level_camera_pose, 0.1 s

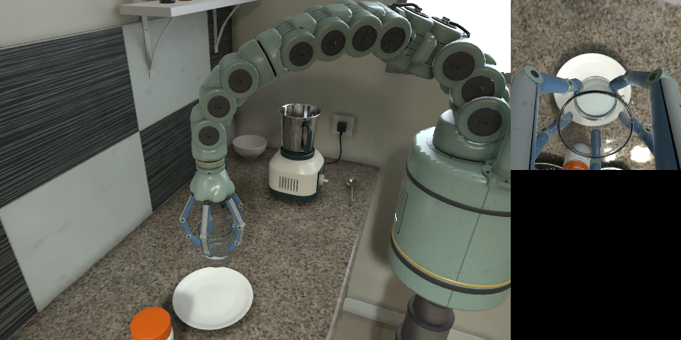R -92 570 686, 1 100 0, 40 0 -92, 68, tips 0 -41 191, 38 -12 191, 23 32 191, -24 32 191, -38 -12 191. Camera 738, 0 48 88, 100 0 0
R477642422501600500540500408068t500500500i500500500m500500500r500500500l500500500

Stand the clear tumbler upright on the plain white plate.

R474654416499600500544500410053t500525493i468510490m481474490r519474490l532510490
